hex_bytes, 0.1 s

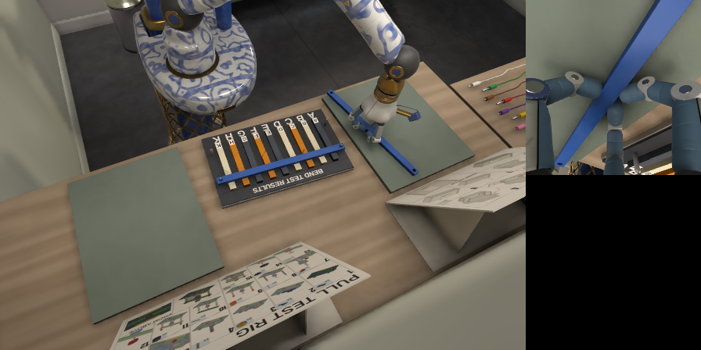R 322 740 575, 0 100 0, -82 0 -57, 17, tips 0 -21 132, 12 9 130, -11 9 130. Base. Camera 751, 2 87 50, 100 -3 0

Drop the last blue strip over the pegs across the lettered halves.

8017FE7F2800800800FB38008008008008008007F77F07F5800800800
